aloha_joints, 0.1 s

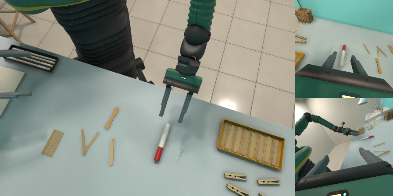R joints 60 53 4 106 48 89 35, 372 -302 198, 31 93 -22, 89 -36 -27, 110. L joints 20 62 27 95 105 23 18, 662 42 95, 56 -59 -58, -74 -67 -2, 52. Torso joints 622. Camera 813 -120 747, -34 17 -92, 46 89 -1
[0.356, 1.083, 0.468, 1.664, 1.830, 0.401, 0.315, 0.47, 1.044, 0.921, 0.071, 1.850, 0.844, 1.550, 0.604, 1.00, 0.622]

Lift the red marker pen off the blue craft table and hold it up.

[0.256, 1.171, 0.462, 1.477, 1.599, 0.302, 0.601, 0.43, 1.044, 0.922, 0.071, 1.850, 0.844, 1.551, 0.604, 1.00, 0.622]
